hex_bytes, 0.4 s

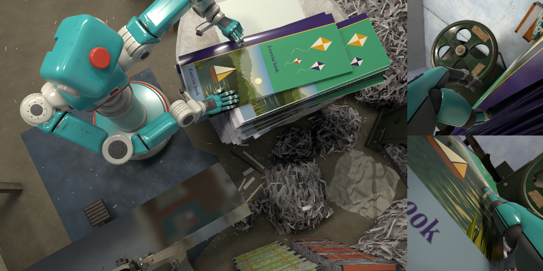R 49 1089 280, 27 95 18, 89 -32 33, 20, tips 37 68 49, 17 95 64, -1 102 66, -13 96 64, -26 80 57. L 114 1047 458, 58 59 -57, -42 81 41, 26, tips 8 -12 82, 15 -48 83, 4 -48 82, -7 -26 43, -14 -26 39. Camera 1814, 0 99 16, 100 0 0

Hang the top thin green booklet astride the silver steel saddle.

90A861838800800800B7580080080080080080081D7F8802800800800800800800800800800800800800A0B80B7EE7F8800800800800800800800800800800800800
